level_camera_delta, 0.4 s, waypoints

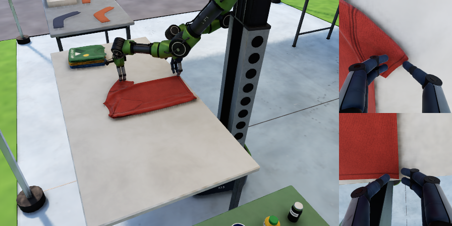R 41 872 1493, 0 100 0, -39 -1 92, 23, tips 0 -21 145, 12 20 146, -12 20 146. L -290 873 1440, 1 100 -1, -37 1 93, 31, tips 0 24 145, 12 -24 146, -12 -24 146. Base. Camera 912, 0 62 78, 100 0 0

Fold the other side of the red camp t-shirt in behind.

R499519496499500500501t500500500i500500500m500500500 L498520497500498501499t500500500i500500500m500500500 B500500500
